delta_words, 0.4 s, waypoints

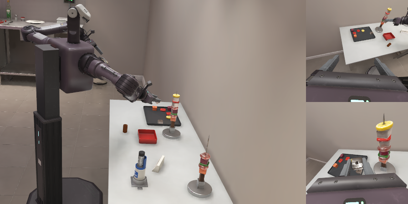R 96 727 1908, 71 38 59, 53 26 -81, 33. L -348 576 2312, 73 67 -16, -21 0 -98, 110. Base. Camera 950, 4 37 93, 100 -10 0

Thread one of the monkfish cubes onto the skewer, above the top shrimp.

R right 20 up 21 near 100 tipaway 2 cw 3 tipleft 1 close 1 L right 0 tipaway 0 B500500500
